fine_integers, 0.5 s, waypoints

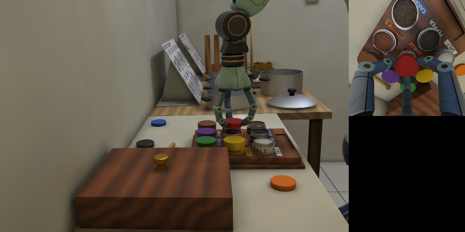R 365 131 91, 1 0 -100, -35 94 0, 48, tips 0 -33 145, 28 16 145, -27 16 145. Base. Camera 299 1046 367, 23 -93 -27, -97 -23 -6
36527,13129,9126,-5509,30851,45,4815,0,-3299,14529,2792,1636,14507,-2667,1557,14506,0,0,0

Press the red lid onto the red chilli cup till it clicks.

36371,13297,6213,-5515,30860,48,3294,0,-198,13079,-904,-670,12057,988,-541,12155,-17,-7,0
